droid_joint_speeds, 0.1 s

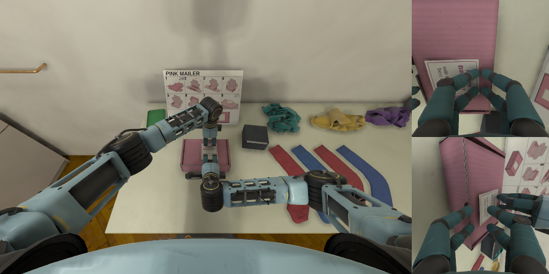R joints 40 24 -95 114 -13 -91 95, 404 -17 882, 77 0 -63, 63 0 77, 23, tips 19 -20 131, 19 19 131, -19 19 131, -19 -19 131. L joints 59 -2 -71 52 53 -85 -130, 522 -18 870, 1 0 -100, 100 -1 1, 2, tips 19 9 131, 19 -9 130, -19 -10 131, -19 9 131. Torso joints 776. Base. Head 0 54. Camera 123 0 1466, 58 0 -81, 0 -100 0

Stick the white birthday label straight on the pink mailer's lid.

[-0.21, -0.16, -0.51, -0.29, -0.70, -0.19, 0.49, 0.75, 0.000, 0.000, 0.000, 0.000, 0.000, 0.000, 0.000, 0.000, 0.000, 0.000, 0.000, 0.000, 0.01, 0.07, 0.02, 0.14, 0.01, -0.07, 0.04, 0.97, 0.000, 0.000, 0.000, 0.000, -0.009, 0.010, 0.000, 0.000, 0.000, 0.000, 0.000, 0.000, -0.004, 0.000, 0.000, 0.00, 0.00, 0.00]
